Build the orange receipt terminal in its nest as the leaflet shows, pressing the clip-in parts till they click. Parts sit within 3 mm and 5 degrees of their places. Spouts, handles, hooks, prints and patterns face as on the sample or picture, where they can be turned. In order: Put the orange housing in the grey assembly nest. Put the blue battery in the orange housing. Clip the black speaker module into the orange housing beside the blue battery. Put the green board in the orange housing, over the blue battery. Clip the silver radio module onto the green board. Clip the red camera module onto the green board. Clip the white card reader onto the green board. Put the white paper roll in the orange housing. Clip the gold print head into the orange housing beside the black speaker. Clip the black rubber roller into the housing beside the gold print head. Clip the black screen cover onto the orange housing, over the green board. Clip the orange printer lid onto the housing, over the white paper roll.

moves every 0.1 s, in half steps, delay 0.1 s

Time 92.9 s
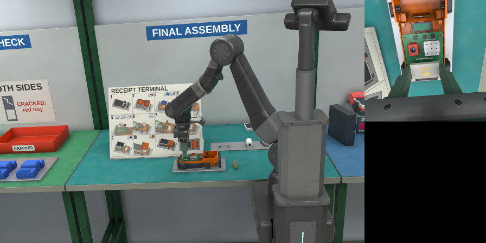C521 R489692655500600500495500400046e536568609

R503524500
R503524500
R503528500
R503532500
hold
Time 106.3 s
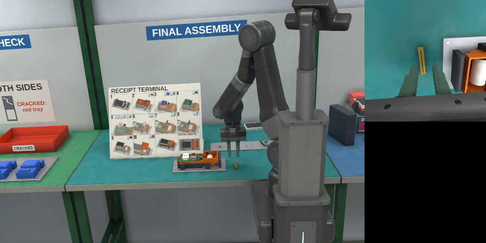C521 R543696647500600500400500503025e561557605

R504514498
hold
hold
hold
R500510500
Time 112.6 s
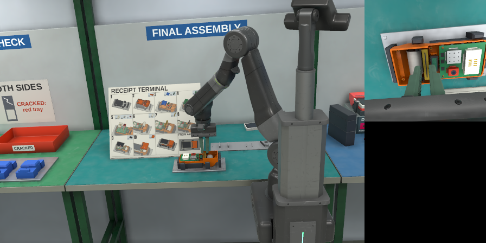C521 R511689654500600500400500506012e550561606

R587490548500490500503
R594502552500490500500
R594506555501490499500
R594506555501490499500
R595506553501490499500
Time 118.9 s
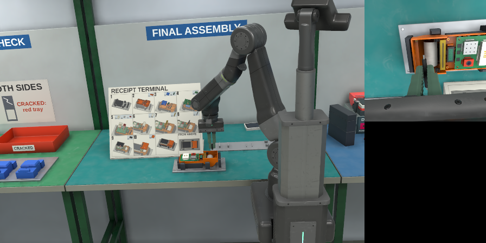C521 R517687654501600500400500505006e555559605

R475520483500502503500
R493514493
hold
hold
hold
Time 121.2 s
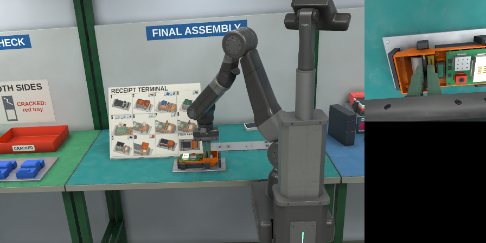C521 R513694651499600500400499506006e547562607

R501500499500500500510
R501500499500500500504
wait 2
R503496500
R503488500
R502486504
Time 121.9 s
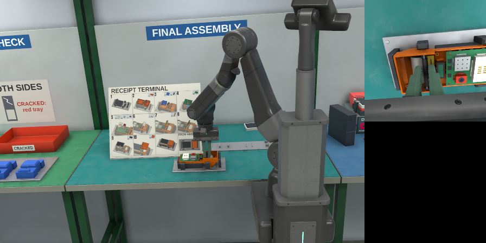C521 R513694651500600500400500506010e547562607

R502490507
R503496508
hold
hold
R501498499500500500490
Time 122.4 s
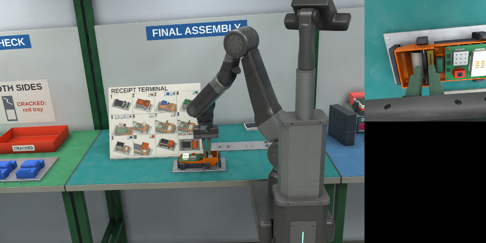C521 R513692653499600500400499506010e548561607

hold
hold
hold
hold
hold
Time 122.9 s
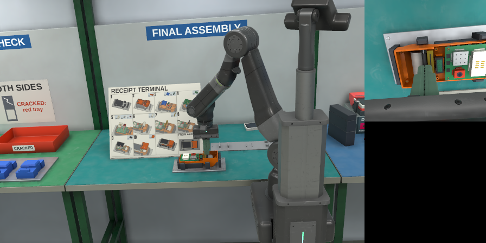C521 R513692653500600500400500506000e548561607

R503502500
R503510500
R501518499
R501522499
R501530499
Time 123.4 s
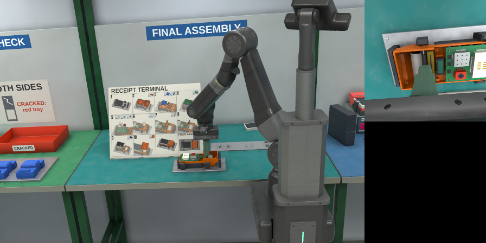C521 R513694653499600500400499506000e547562608

R501532499
hold
hold
R501518499
R503502500
R506474503499498499500
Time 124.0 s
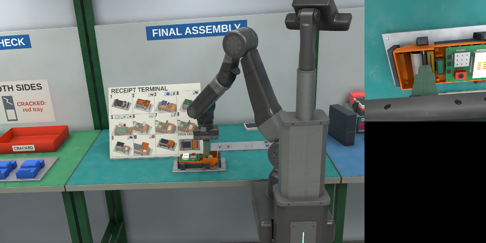C521 R513694653499600500400499506000e547562608

R510448512500494500500
R531450543500480500500
R554476572500464500540
R564498590500456500540
R564508592500454500540
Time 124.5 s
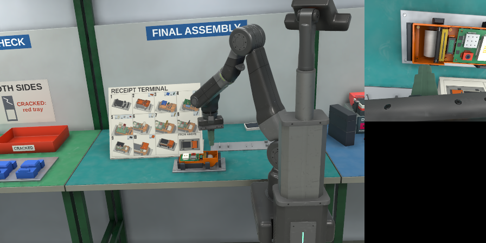C521 R521686664500600500401500487000e554560608

R567510592500454500540
R568512591501454499540
R567512592503454500540
R566512591503454500540
R566510591501454499527
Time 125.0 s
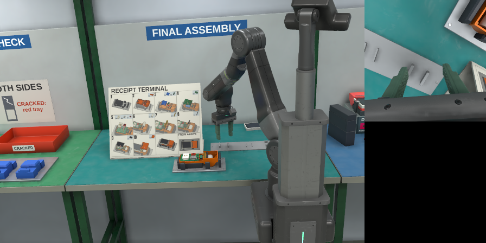C521 R538689689499600500415499448069e557565624

R566510591501454499500
R566512591500454500500
R566512591500454500500
R566510591501454499500
R565510588501454499500
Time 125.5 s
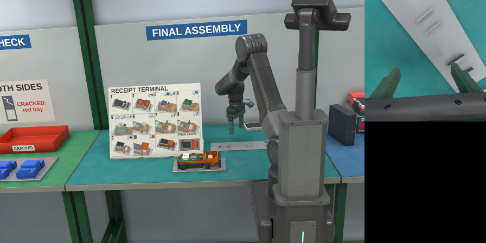C521 R555692714500600499444499417086e563574641

R565510588501454501500
R566510591501456501500
R564510590501456499500
R563510585501456499500
R554510574501462501500
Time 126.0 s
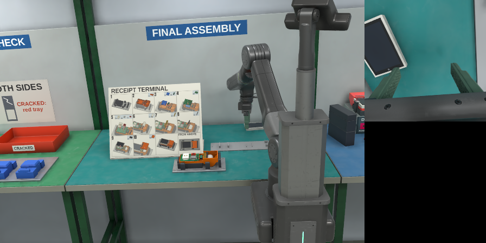C521 R572695739500600499483499401086e570587658

R546510562501470501500
R536510550501480499500
R528512540501488499500
R521512530
R516512523
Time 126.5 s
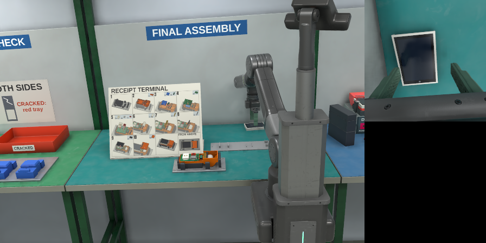C521 R583698753500600499504499400086e575600669

R509506511
R503500503
hold
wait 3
R498498496
hold
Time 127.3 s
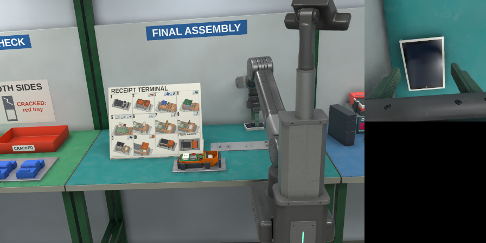C521 R584700756500600500504500400086e576603672

hold
hold
R500506500
R499516501
R499522501
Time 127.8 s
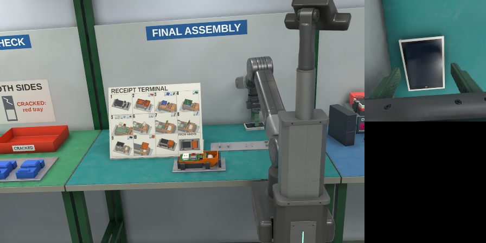C521 R584701756500600500504500400086e576603672

R500522500
R501520499
R501516499
R500508497
R500502497
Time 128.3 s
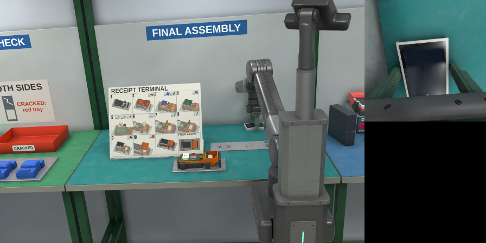C521 R584706756500600500504500400086e576606674

hold
R501498499500500500460
R501498499500500500460
R500498497500500500460
hold
R500498497500500500460
R501498499500498500490
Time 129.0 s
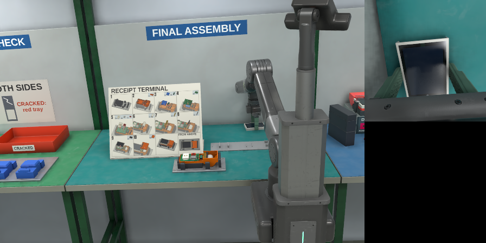C521 R584706756500600500504500400075e576606674

R501498499500498500490
R501498499500500500490
hold
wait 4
R500486497
R500468497
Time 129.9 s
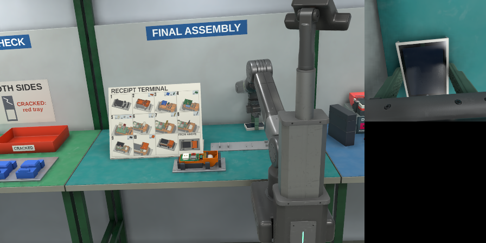C521 R584706756500600500504500400075e576607674

R498440496
R494422489
R479426461
R462442432500502500500
R450466413
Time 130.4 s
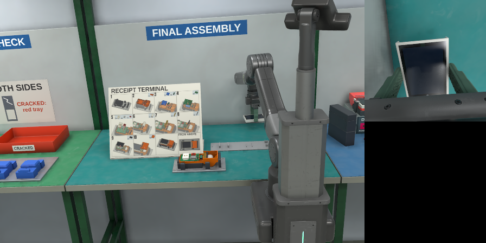C521 R582692753500600500504500400075e575597668

R446486406500502500500
R446498403500504500500
R446496403
R444496402499502501500
R444496402499502501500
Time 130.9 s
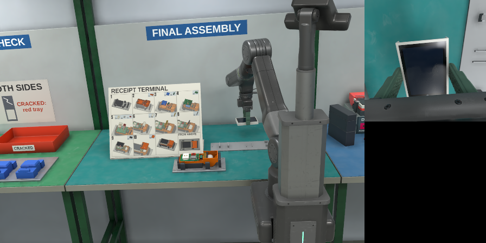C521 R568688729500600501502501400075e569579650

R446496403
R446496403500502500500
R444496404
R441496404499502501500
R440496406499504501500
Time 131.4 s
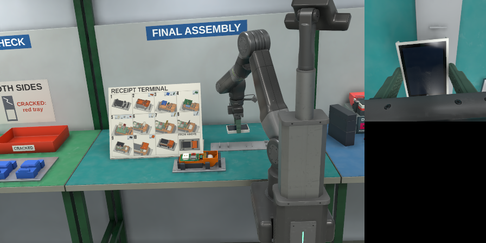C521 R553687703500600501500501400075e563568633

R439496407
R436496408500502500500
R433496410
R429496415499502501500
R424496421499504501500
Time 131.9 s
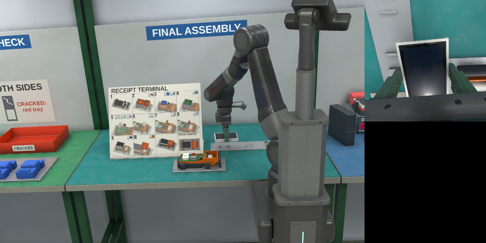C521 R536686678500600501497501400075e558562617

R418496427
R410496435499502501500
R405496447499502501500
R401498460
R407502468500502500500
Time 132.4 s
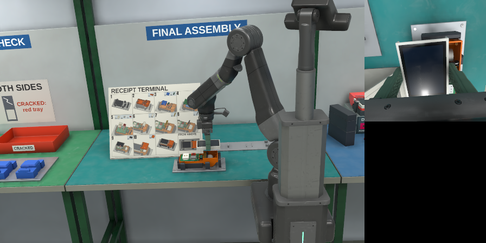C521 R513686660500600500495500400075e551561608

R423510475
R450516483499502501500
R474518492
R491512497
R499504499
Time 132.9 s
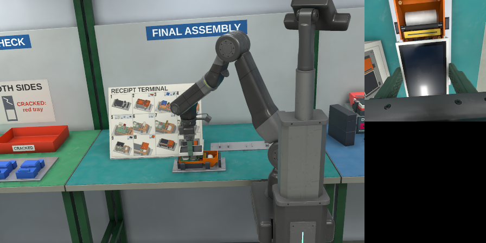C521 R495689654500600500493500400075e541565607

hold
hold
hold
R503498500
R504498501
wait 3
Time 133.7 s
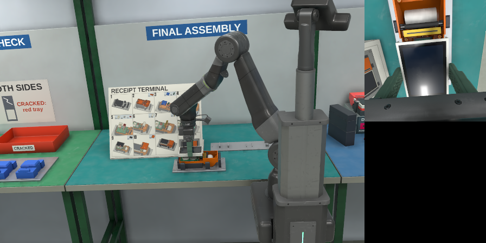C521 R495689654500600500493500400075e540565608

R501506499
R501516499
R501522499500502500500
R501524499
R503524500
R503524500
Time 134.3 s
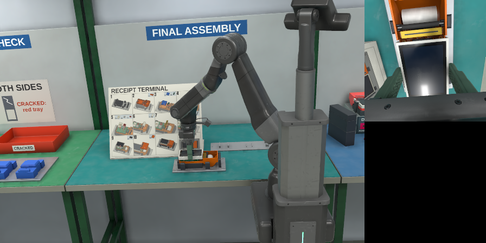C521 R495694654500600499492499400075e538567609

R503524500
R501530499
R501532499
hold
hold
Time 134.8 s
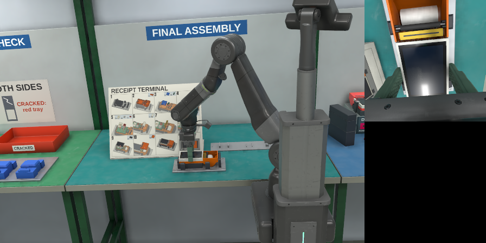C521 R495696654500600500493500400076e536568610

hold
R503522500
R503516500
R503508500
R503502500499500499510
R501500499499500499509
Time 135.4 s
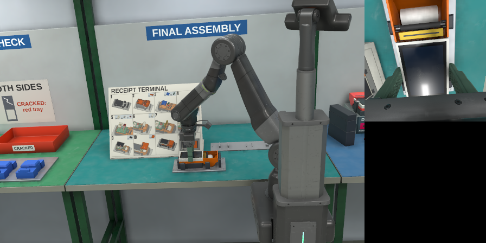C521 R495696654500600500493500400075e537568610

hold
hold
hold
hold
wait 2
R503488500
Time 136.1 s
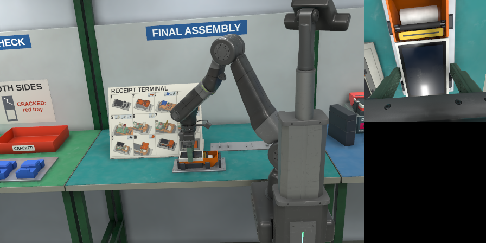C521 R495696654500600499493499400084e537568610

R506474500
R526462502
R552458502500500500506
R582472505500502500500
R601492506
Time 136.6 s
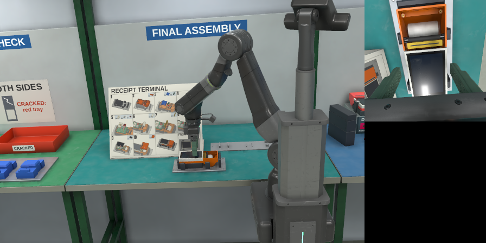C521 R502688655500600499493499400084e543564607

R608502507500502500500
R609504506500502500500
R609502506500502500500
R609502506501502499500
R609504506501504499500
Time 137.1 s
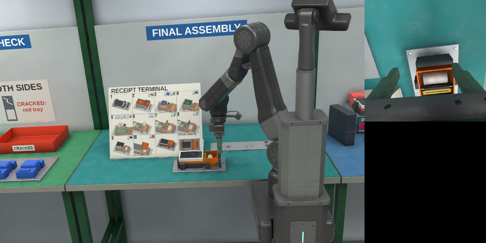C521 R531688657499600499490499400090e558558606

R608504507
R608502507
R609502506500502500500
R611504507
R609504509501504499500
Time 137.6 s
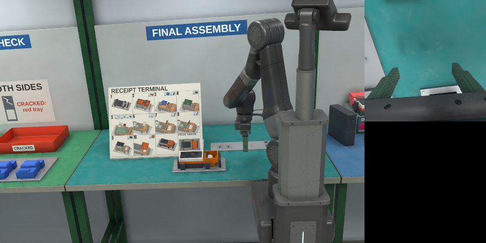C521 R560689658499600499488499401090e570556606

R608504507
R608504507500502497500
R602506508500502497500
R591512508
R572526504
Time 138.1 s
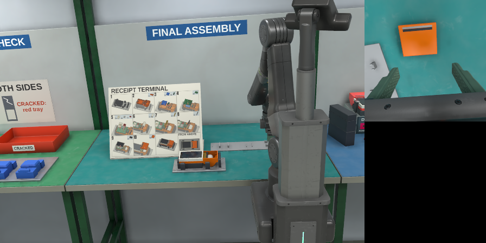C521 R588691660499600500486500401090e579555609

R551538504
R528540502500502500500
R511532502
R503516500
hold
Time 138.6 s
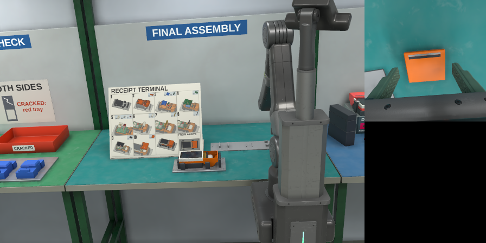C521 R597700661499600500485500401090e583559620

hold
hold
R500500500
hold
R500504500
R500510497
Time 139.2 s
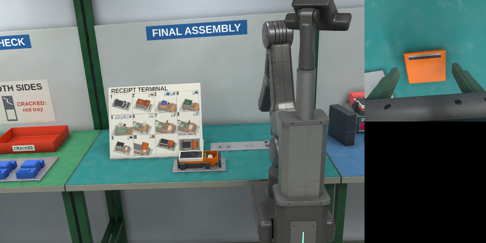C521 R597700661499600500485500401090e583559621

R500516497
R500522497
R499524499
R500520500
R500512500
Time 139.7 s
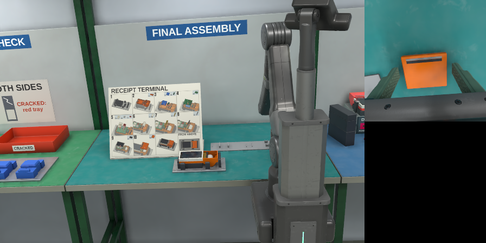C521 R597704661499600500485500401090e583562626

hold
hold
R500498497501500499460
R501500499501500499460
R500500500500500500460
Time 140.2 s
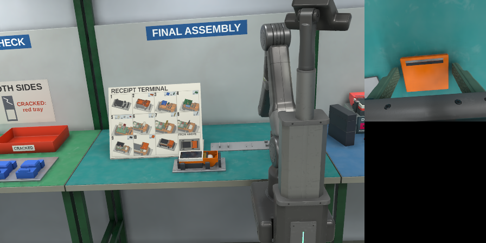C521 R597706661500600500485500401090e583563628

hold
hold
R500498497500500500490
R500498497500500500490
R500500497500500500490
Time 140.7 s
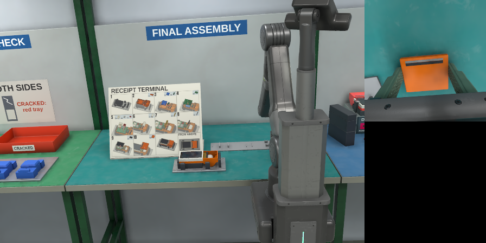C521 R597706661500600500485500401075e583563628

R500500500
hold
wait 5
R497500497
hold
hold
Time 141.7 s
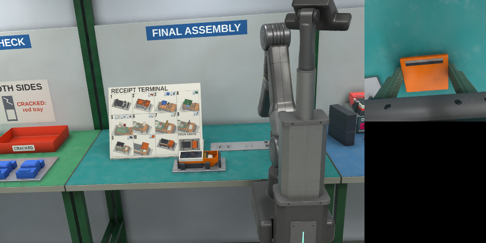C521 R597706661500600500485500401075e583563628

hold
R500486500
R500470500
R499442499500502500500
R491422497500508500500
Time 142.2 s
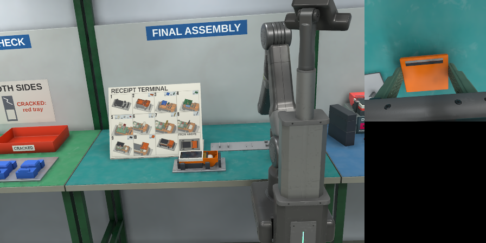C521 R597702661500600500485500401075e583561624

R470424494500532500500
R447440492500558500500
R433466493500570500500
R429486494500574500500
R430498493499576501500
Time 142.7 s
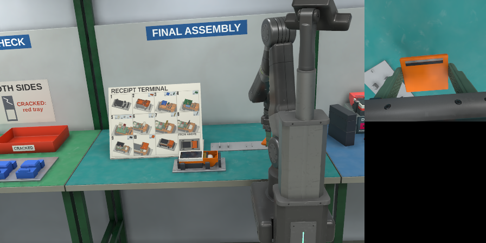C521 R585687660501600500445501417075e581554605

R430498493500576503500
R430498493501578501500
R430498493500578500500
R430498493500576500500
R430498493500576503500
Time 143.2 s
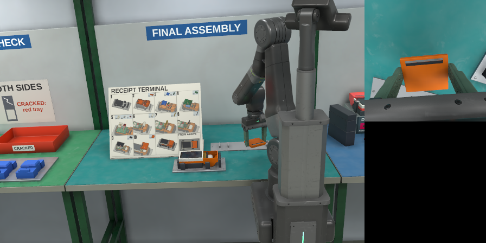C521 R566686658501600500404501473075e575554603

R430498493500578503500
R430498493500578500500
R430498493500576500500
R430498493501576501500
R430498493500576503500
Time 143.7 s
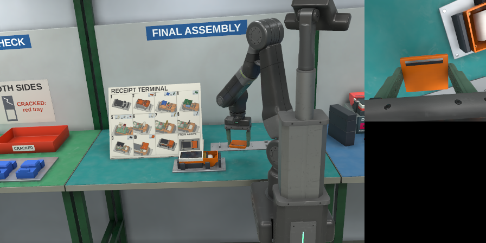C521 R547686656501600500409501542075e569555602

R432498491500576503500
R432498491499578501500
R432496491500578500500
R433498493500574500500
R436500492501570501500
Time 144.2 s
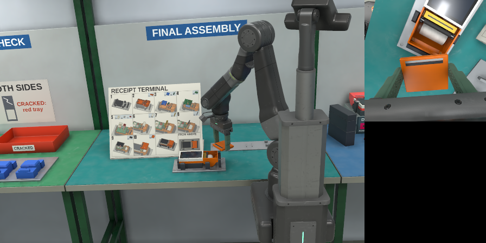C521 R529685654501600500458500591075e561557603

R445504495501562501500
R456508495499552501500
R469514495499538501500
R481518496501522501500
R493512499501510501500
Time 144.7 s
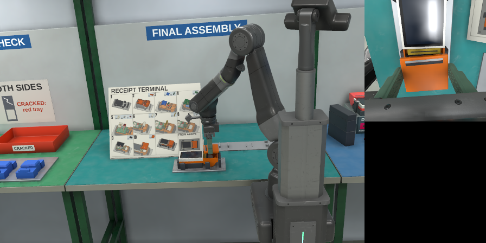C521 R516688653500600500504500600075e553559604

hold
hold
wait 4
R504500498
hold
R503498500
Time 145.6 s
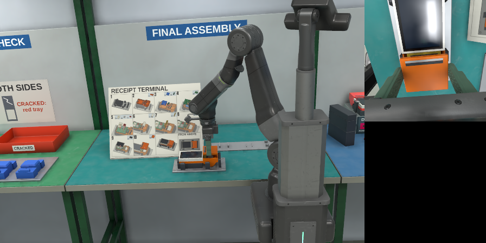C521 R515689653500600500506500600075e552560605

hold
hold
R501508499
R501518499500502500500
R501524499
R501524501
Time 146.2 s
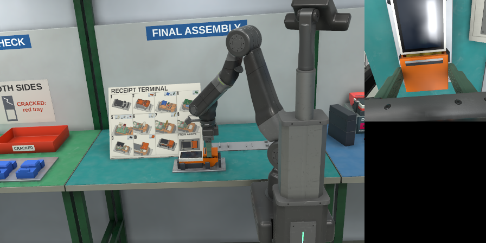C521 R516692653500600500507500600075e551560606

R503524500
R503530500
R503530500
R503530500500500497500
hold
hold
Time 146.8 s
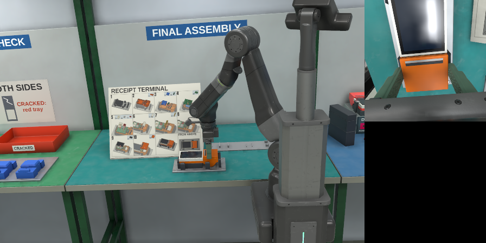C521 R515693653499600500507500600075e549561608

R503524500
R503516500
R503508500
R503502500500500497510
R503500500500500500509
R503502500500500500500
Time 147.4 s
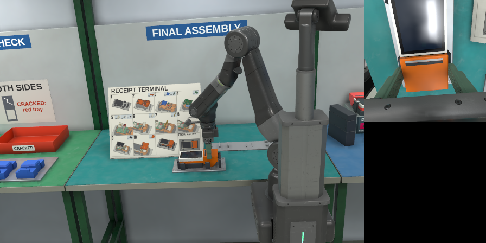C521 R515693653500600500507500600075e549561607

hold
hold
hold
R501498499
hold
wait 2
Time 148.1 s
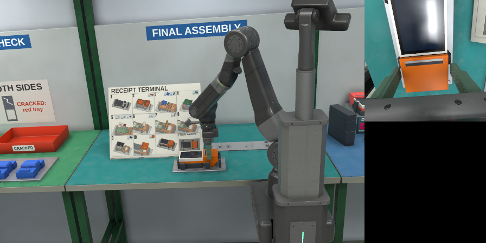C521 R515693653500600500507500600084e549561607

R503488500
R504472501
R513450501
R527434503
R555438505
R584452507500500500526
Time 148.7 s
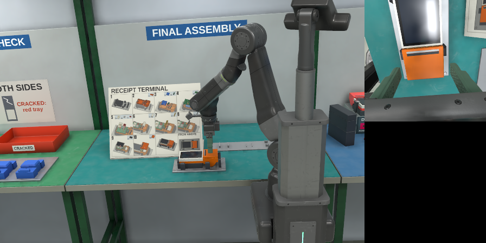C521 R518684653500600500507500600084e556558603

R601466509
R604476509
R605478510
R605478510
R605478510
